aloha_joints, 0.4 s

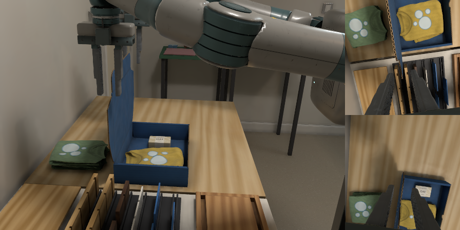R joints 103 23 -89 65 -82 101 -47, 737 -178 295, 0 0 -100, -100 0 0, 36. L joints 101 24 -83 66 94 -104 -47, 736 180 295, 0 0 -100, -100 0 0, 35. Torso joints 700. Base. Camera 539 981 557, 4 -93 -37, -100 -5 3
[1.757, 0.410, -1.454, 1.144, 1.648, -1.808, -0.817, 0.27, 1.801, 0.403, -1.545, 1.135, -1.434, 1.761, -0.821, 0.28, 0.700, 0.000, 0.000, 0.000]

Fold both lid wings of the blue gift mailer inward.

[1.739, 0.410, -1.457, 1.143, 1.637, -1.793, -0.820, 0.27, 1.784, 0.411, -1.549, 1.154, -1.442, 1.744, -0.812, 0.28, 0.700, 0.000, 0.000, 0.000]
